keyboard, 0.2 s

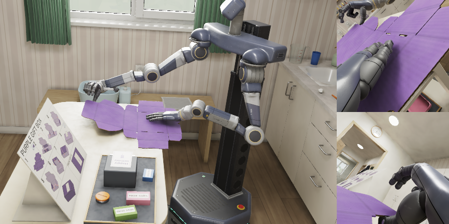R -336 819 1837, -9 38 -92, -5 -93 -37, 61, tips 15 9 124, 24 84 125, 6 84 125, -10 40 66, -21 39 60. L 49 949 1805, -29 95 11, 89 31 -34, 31, tips 55 -104 74, 27 -144 96, 4 -156 99, -18 -146 96, -40 -123 85. Base. Camera 1747, 3 43 90, 100 -7 0

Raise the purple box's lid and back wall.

R> r1 x1 L> a1 f5 x1 middle 0 -1 1
